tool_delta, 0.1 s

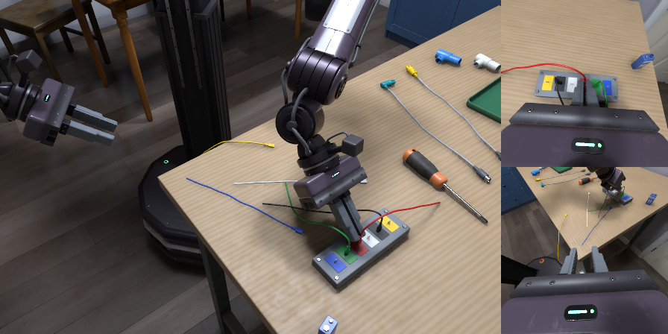R -274 446 530, 81 58 8, 9 0 -100, 28. L 151 556 380, 42 69 -58, -81 -1 -59, 4. Camera 605, -3 72 70, 100 4 0

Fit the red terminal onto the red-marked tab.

R500500500 L494499505500499501496
